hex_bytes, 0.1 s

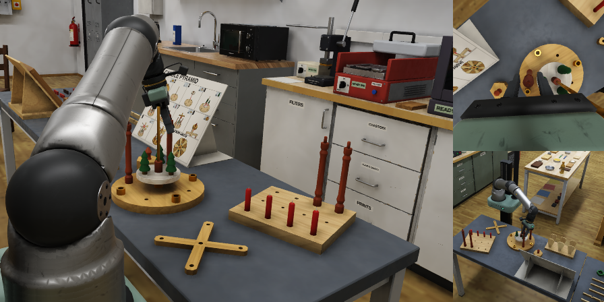R -146 322 1179, 31 95 4, 12 0 -99, 36. Base. Camera 494, 2 31 95, 100 -5 0

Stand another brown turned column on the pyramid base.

8017FF756800800800AC1800800800
